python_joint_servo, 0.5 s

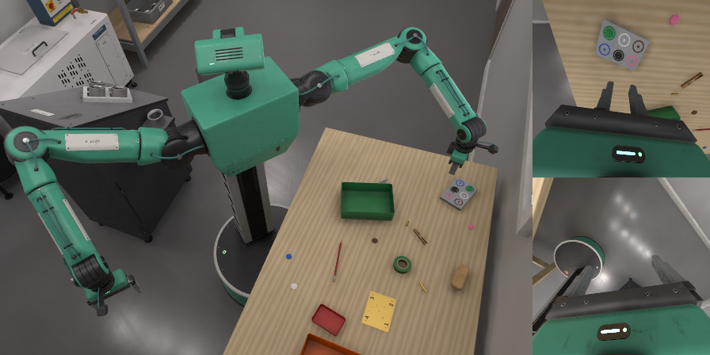R joints 20 118 -47 118 105 -57 7, 338 -590 249, 0 0 -100, 0 -100 0, 110. L joints 47 94 -68 95 91 -69 31, 417 662 154, 0 0 -100, 49 -87 -1, 29. Torso joints 762. Base. Camera 995 -298 1433, -56 21 -80, 45 89 -9
right.servo_j([0.344, 2.067, -0.823, 2.056, 1.838, -0.997, 0.119])
right.gripper.move(0.110)
left.servo_j([0.826, 1.636, -1.186, 1.655, 1.581, -1.211, 0.544])
left.gripper.move(0.029)
torso.move(0.762)
base.move(0.000, 0.000, 0.000)

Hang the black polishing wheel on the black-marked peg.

left.servo_j([0.829, 1.643, -1.181, 1.665, 1.586, -1.220, 0.546])
